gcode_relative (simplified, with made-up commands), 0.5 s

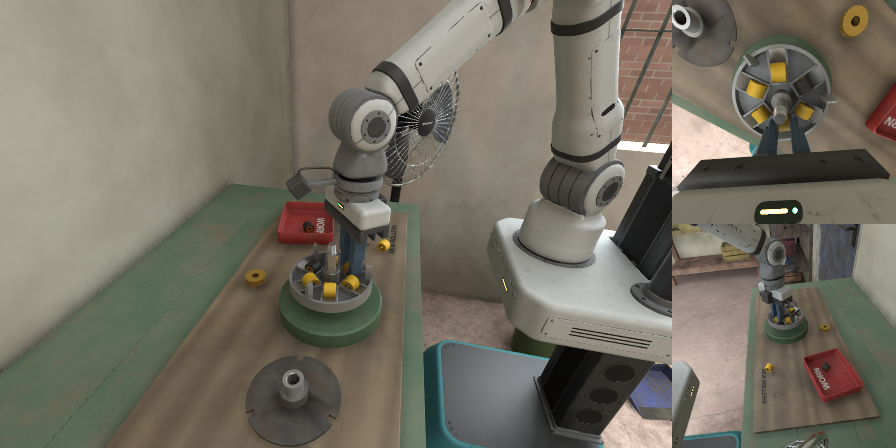R 476 299 93, 1 0 -100, 64 -77 0, 17. Camera 416 734 413, 17 -85 -50, -98 -22 3

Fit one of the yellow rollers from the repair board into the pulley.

G91 G1 X0.1 Y0.0 Z-0.6 A0.0 B0.0 C0.0 S31.6
